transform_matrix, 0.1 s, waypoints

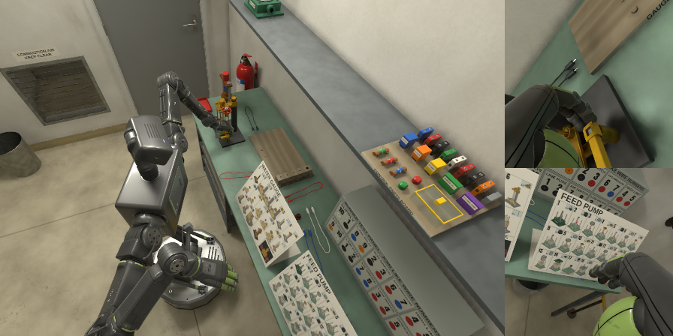R 303 -314 1205, 0 0 -100, 100 1 0, 96, tips 15 -12 123, 21 106 124, 4 106 125, -13 107 122, -28 104 102. L 206 610 895, -11 18 -98, -88 -48 1, 54, tips 16 -11 124, 24 -80 125, 6 -80 125, -10 -43 56, -22 -41 51. Base. Camera 395 -549 2114, 0 60 -80, 100 6 4
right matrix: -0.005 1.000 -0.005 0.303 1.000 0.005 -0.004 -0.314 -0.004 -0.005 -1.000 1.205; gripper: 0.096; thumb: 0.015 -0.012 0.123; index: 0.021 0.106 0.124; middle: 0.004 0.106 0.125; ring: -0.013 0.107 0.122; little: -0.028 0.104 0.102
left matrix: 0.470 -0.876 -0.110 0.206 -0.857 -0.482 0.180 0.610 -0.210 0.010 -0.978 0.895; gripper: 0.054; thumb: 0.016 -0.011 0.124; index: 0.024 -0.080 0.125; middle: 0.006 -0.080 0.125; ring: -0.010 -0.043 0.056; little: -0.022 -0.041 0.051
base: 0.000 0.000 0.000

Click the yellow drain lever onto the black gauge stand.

right matrix: 0.002 1.000 0.000 0.304 1.000 -0.002 0.002 -0.313 0.002 0.000 -1.000 1.205
left matrix: 0.462 -0.880 -0.115 0.206 -0.861 -0.475 0.181 0.610 -0.214 0.015 -0.977 0.896; gripper: 0.058; thumb: 0.015 -0.008 0.124; index: 0.024 -0.083 0.125; middle: 0.006 -0.083 0.125; little: -0.021 -0.040 0.053
